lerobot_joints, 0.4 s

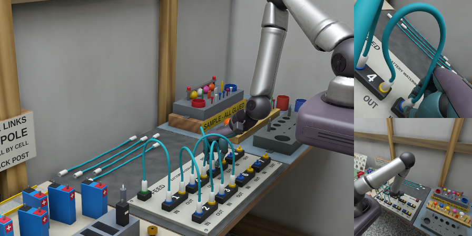R joints 32 67 22 125 -5 -44 -34, 444 5 65, 6 1 -100, 98 17 6, 4, tips 16 33 124, 16 59 126, 7 45 62, -10 44 55, -22 42 51. Torso joints 887. Base. Camera -197 1218 714, 51 -79 -35, -83 -55 3
{"j1.pos": 31.6, "j2.pos": 67.3, "j3.pos": 22.5, "j4.pos": 125.2, "j5.pos": -5.1, "j6.pos": -44.4, "j7.pos": -34.1, "grip.pos": 4, "thumb_x.pos": 15.6, "thumb_y.pos": 33.1, "thumb_z.pos": 124.2, "index_x.pos": 15.5, "index_y.pos": 59.2, "index_z.pos": 126.1, "middle_x.pos": 6.7, "middle_y.pos": 45.1, "middle_z.pos": 62.2, "ring_x.pos": -9.8, "ring_y.pos": 43.5, "ring_z.pos": 55.4, "little_x.pos": -22.3, "little_y.pos": 41.6, "little_z.pos": 50.5, "t1.pos": 886.6, "forward.pos": 0.0, "left.pos": 0.0, "turn_left.pos": 0.0}

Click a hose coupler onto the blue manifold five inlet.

{"j1.pos": 28.2, "j2.pos": 63.4, "j3.pos": 21.6, "j4.pos": 127.0, "j5.pos": 3.0, "j6.pos": -46.1, "j7.pos": -35.1, "grip.pos": 7, "thumb_x.pos": 15.5, "thumb_y.pos": 30.7, "thumb_z.pos": 124.2, "index_x.pos": 15.4, "index_y.pos": 61.7, "index_z.pos": 125.9, "middle_x.pos": 6.6, "middle_y.pos": 45.0, "middle_z.pos": 62.4, "ring_x.pos": -10.3, "ring_y.pos": 43.5, "ring_z.pos": 55.3, "little_x.pos": -21.5, "little_y.pos": 41.6, "little_z.pos": 51.3, "t1.pos": 887.0, "forward.pos": 0.0, "left.pos": 0.1, "turn_left.pos": 0.0}
